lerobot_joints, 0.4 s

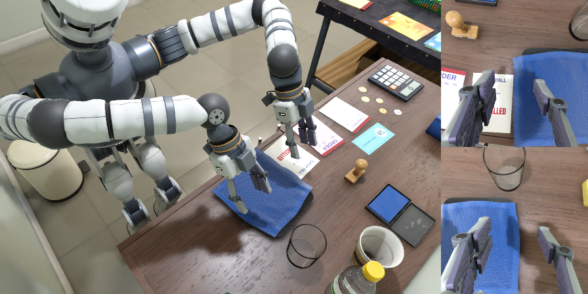R joints 137 -7 68 68 -76 -66 65, 514 98 962, 47 10 -88, 14 -99 -3, 60. L joints 139 57 69 103 -90 -78 52, 490 295 963, 42 5 -90, 13 -99 1, 50. Torso joints 414. Camera 729 -173 1584, -47 39 -79, 64 77 0
{"right_j1.pos": 136.6, "right_j2.pos": -6.9, "right_j3.pos": 68.5, "right_j4.pos": 67.7, "right_j5.pos": -76.3, "right_j6.pos": -65.9, "right_j7.pos": 65.2, "right_grip.pos": 50, "left_j1.pos": 139.4, "left_j2.pos": 56.7, "left_j3.pos": 69.4, "left_j4.pos": 102.9, "left_j5.pos": -89.9, "left_j6.pos": -78.2, "left_j7.pos": 52.5, "left_grip.pos": 42, "t1.pos": 414.2}

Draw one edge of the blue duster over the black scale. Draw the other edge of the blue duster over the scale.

{"right_j1.pos": 141.6, "right_j2.pos": 0.1, "right_j3.pos": 77.6, "right_j4.pos": 70.6, "right_j5.pos": -62.4, "right_j6.pos": -80.2, "right_j7.pos": 60.1, "right_grip.pos": 58, "left_j1.pos": 148.8, "left_j2.pos": 61.4, "left_j3.pos": 73.0, "left_j4.pos": 102.3, "left_j5.pos": -73.1, "left_j6.pos": -93.3, "left_j7.pos": 47.7, "left_grip.pos": 59, "t1.pos": 413.8}
